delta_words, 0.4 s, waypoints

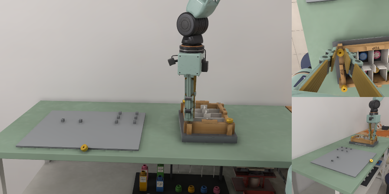R 169 421 1173, 1 100 0, 29 -1 96, 24. Base. Camera 530, 0 29 96, 100 0 0

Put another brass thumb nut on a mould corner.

R left 1 down 2 cw 13 tipleft 1 open 15
